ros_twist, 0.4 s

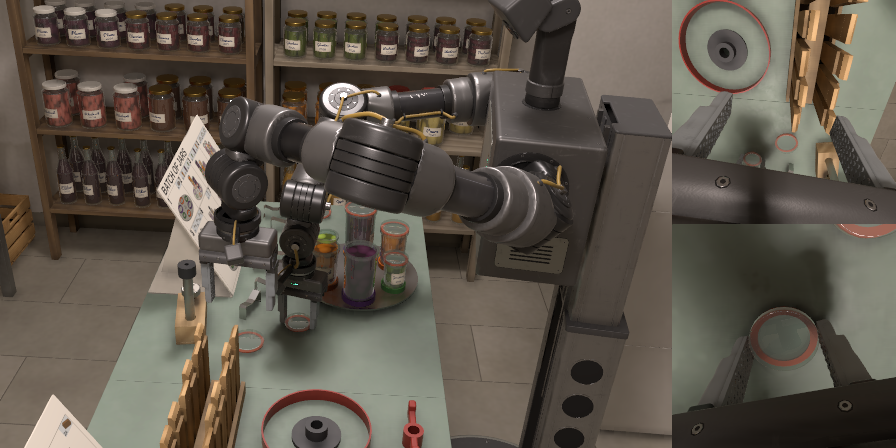R 475 61 19, 0 0 -100, 99 -13 0, 57. L 503 389 300, 0 0 -100, 100 -1 0, 87. Base. Camera 223 1322 993, 12 -86 -50, -99 -16 4

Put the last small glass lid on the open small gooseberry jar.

right_twist: {linear: {x: -0.006, y: -0.085, z: 0.159}, angular: {x: 0.00, y: 0.00, z: -0.02}}
right_gripper: {position: 0.047}
left_twist: {linear: {x: 0.000, y: 0.000, z: 0.000}, angular: {x: 0.00, y: 0.00, z: 0.00}}
left_gripper: {position: 0.087}
cmd_vel: {linear: {x: 0.000, y: 0.000}, angular: {z: 0.000}}
